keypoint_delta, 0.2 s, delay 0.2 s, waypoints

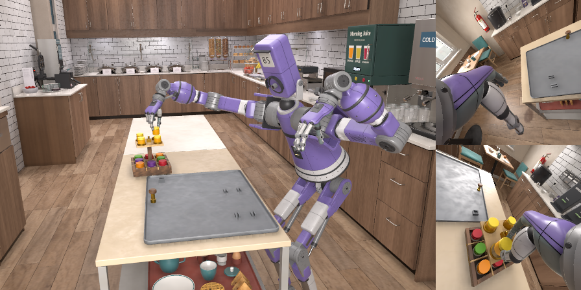R -329 420 1878, 1 100 0, -49 0 -87, 17, tips 15 24 124, 16 68 125, 6 45 63, -10 42 56. L 298 332 1195, 0 100 0, 83 0 56, 96, tips 15 12 123, 21 -106 124, 4 -106 125, -13 -107 122. Base. Camera 632, 0 27 96, 100 2 0

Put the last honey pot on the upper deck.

R500508500491500488505500513t501518495i502482495r500500500 L500500500 B500500500
